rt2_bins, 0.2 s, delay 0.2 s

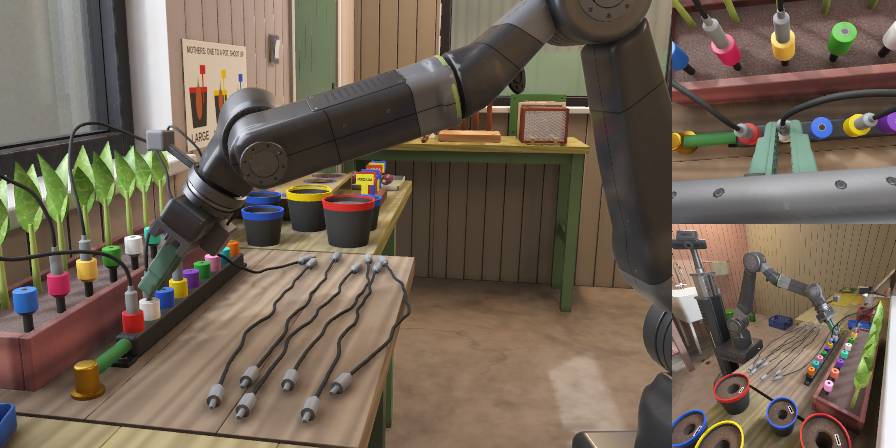R 719 -43 76, 57 -13 -81, -22 -98 0, 11. Base. Camera 522 716 314, -2 -98 -22, -100 3 0

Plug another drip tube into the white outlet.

0 128 128 125 128 129 128 255 128 128 128
